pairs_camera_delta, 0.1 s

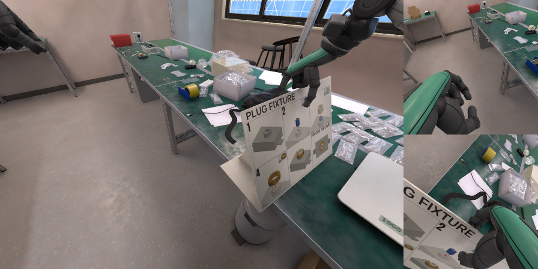R 277 -100 423, 16 86 49, -51 -35 78, 45, tips 15 17 125, 24 76 126, 6 76 125, -9 40 63, -22 39 59. L -336 -177 312, 33 49 81, 63 52 -57, 4, tips 18 -33 107, 18 -61 108, 6 -44 74, -10 -40 66, -22 -39 60. Base. Head 0 29. Camera 401, 0 -74 -68

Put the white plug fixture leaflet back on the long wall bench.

R: position x=+1 y=+3 z=+2 rotation rx=-1.0 ry=-0.1 rz=+0.3 grip=-8 thumb thumb_x=+0 thumb_y=+4 thumb_z=+0 index index_x=+0 index_y=-6 index_z=+0 middle middle_x=+0 middle_y=-5 middle_z=+0 ring ring_x=+0 ring_y=+0 ring_z=+3 little little_x=+0 little_y=+0 little_z=+0 | L: position x=+1 y=-1 z=+0 grip=+1 thumb thumb_x=+0 thumb_y=+0 thumb_z=+0 index index_x=+0 index_y=+0 index_z=+0 middle middle_x=+0 middle_y=+0 middle_z=+0 ring ring_x=+0 ring_y=+0 ring_z=+0 little little_x=+0 little_y=+0 little_z=+0 | base forward=+0 left=+0 turn_left=+0.0
